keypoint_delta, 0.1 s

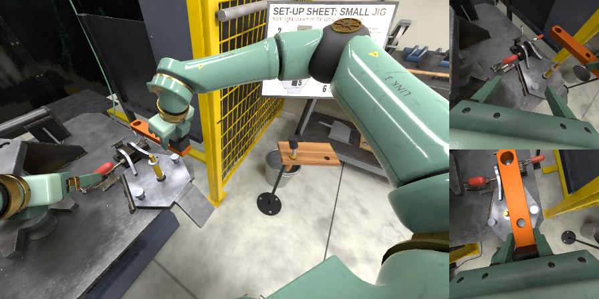R -159 344 369, -30 93 21, 54 -2 84, 38. L -345 325 219, -9 71 70, 99 0 12, 90. Base. Head -24 46. Camera 560, 0 72 70, 100 0 0

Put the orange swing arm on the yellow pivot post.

R463503485519499536480500473 L501500500 B500500500
